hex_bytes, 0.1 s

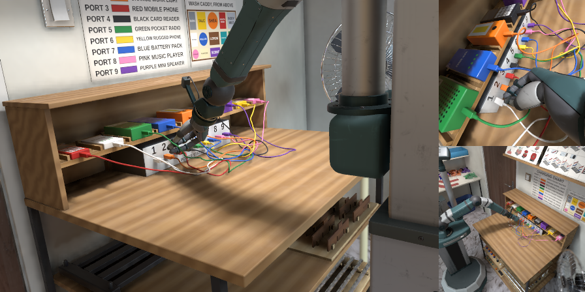R -151 258 1030, -86 52 5, 36 53 77, 0, tips 16 45 123, 25 53 126, 5 50 124. Base. Camera 1117, -2 25 97, 100 8 0

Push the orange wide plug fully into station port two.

80B80D7DF7E485C935FFF8017F07FA800800800800800800800800800
